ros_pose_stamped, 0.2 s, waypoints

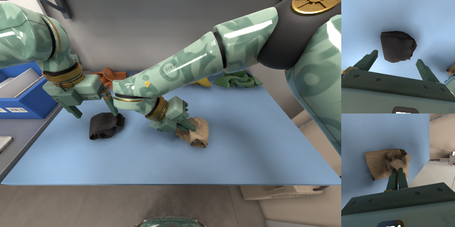R 440 -65 854, -2 -74 -67, -3 -67 74, 5. L 476 236 890, 0 -1 -100, 8 -100 1, 105. Base. Head 0 50. Camera 240 0 1167, 64 0 -77, 0 -100 0
right_pose: {position: {x: 0.4396, y: -0.0645, z: 0.8541}, orientation: {x: 0.914, y: -0.019, z: -0.003, w: 0.406}}
right_gripper: {position: 0.0047}
left_pose: {position: {x: 0.4755, y: 0.2363, z: 0.8901}, orientation: {x: 0.999, y: 0.038, z: 0.000, w: 0.004}}
left_gripper: {position: 0.1053}
base: {forward: 0.0000, left: 0.0000, turn_left: 0.000}
head: {pan: -0.001, tilt: 0.873}

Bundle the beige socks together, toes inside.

right_pose: {position: {x: 0.4424, y: -0.0492, z: 0.8523}, orientation: {x: 0.908, y: -0.027, z: -0.007, w: 0.418}}
right_gripper: {position: 0.0000}
left_pose: {position: {x: 0.4754, y: 0.2364, z: 0.8901}, orientation: {x: 0.999, y: 0.038, z: 0.000, w: 0.005}}
base: {forward: 0.0001, left: 0.0001, turn_left: 0.000}
